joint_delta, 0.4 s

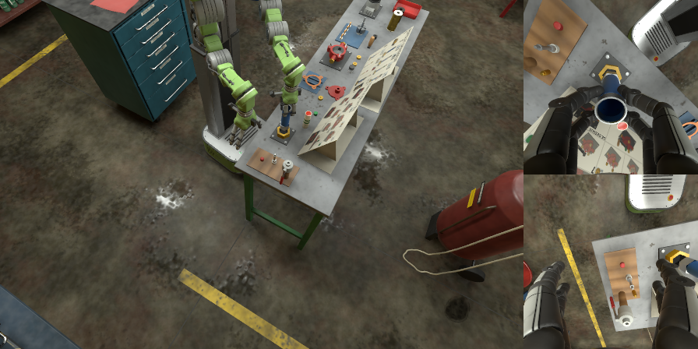R joints 27 -23 92 47 114 155 -3, 435 -380 214, 0 0 -100, 0 100 0, 126, tips 18 -74 147, 18 74 147, -18 74 147, -18 -74 147. L joints -40 17 58 33 54 -140 52, 482 -140 193, -1 1 -100, -74 67 1, 18, tips 20 16 145, 18 -17 146, -18 -15 145, -18 16 145. Torso joints 764. Base. Camera 942 -933 1261, -28 38 -88, 77 64 3

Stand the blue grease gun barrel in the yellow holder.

R501501500499501500499500 L499496469523474539467486t498476487i500535480m500533481r500467481 B500500500
